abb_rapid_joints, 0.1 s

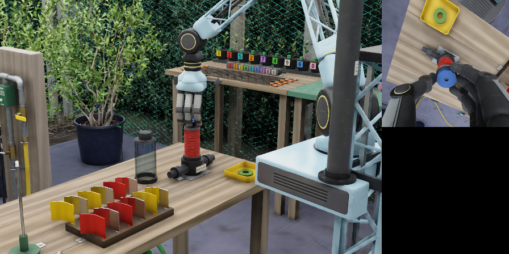R joints 34 33 46 110 -31 50 -96, 666 15 205, -1 0 -100, -55 83 1, 41, tips 0 -30 176, 30 20 176, 0 34 179, -30 21 176. Torso joints 513. Camera -770 1302 745, 72 -64 -28, -66 -75 0
MoveAbsJ [33.8,33.4,45.5,110.0,-30.6,50.0,-95.9], vmax, fine, tool0;
g_MoveTo 40.7;
Set_thumb [0.0,-30.1,175.8];
Set_index [30.3,19.6,176.4];
Set_middle [0.0,33.9,178.8];
Set_ring [-30.3,21.3,176.2];
Set_torso [512.7];

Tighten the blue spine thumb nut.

MoveAbsJ [29.3,30.8,39.2,110.6,-25.9,47.8,-74.7], vmax, fine, tool0;
g_MoveTo 26.1;
Set_thumb [0.0,-18.5,172.5];
Set_index [30.3,19.6,176.5];
Set_middle [0.0,21.0,175.8];
Set_ring [-30.3,21.0,176.2];
